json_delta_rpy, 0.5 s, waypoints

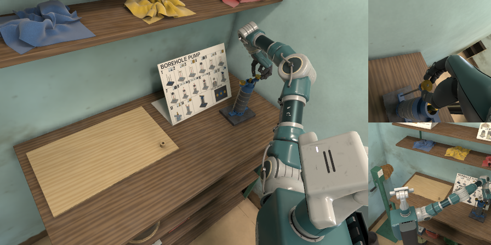R 91 -764 239, -1 -1 -100, -100 7 1, 21, tips 15 29 124, 24 65 126, 6 66 125, -10 42 56, -22 42 51. Base. Camera 340 260 886, 4 -69 -72, -98 -18 12

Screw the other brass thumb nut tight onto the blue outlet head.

{"arm": {"position": {"x": 1.6, "y": 2.3, "z": 0.0}, "rotation": {"roll": 0.6, "pitch": -0.6, "yaw": 56.6}, "grip": 0.24, "thumb": {"thumb_x": 0.0, "thumb_y": -1.4, "thumb_z": -0.1}, "index": {"index_x": 0.0, "index_y": 1.0, "index_z": 0.0}, "middle": {"middle_x": 0.0, "middle_y": 0.1, "middle_z": -0.2}, "ring": {"ring_x": -0.4, "ring_y": -0.2, "ring_z": 0.6}, "little": {"little_x": 0.7, "little_y": -0.2, "little_z": 0.1}}, "base": {"forward": 0.3, "left": 0.7, "turn_left": 0.0}}
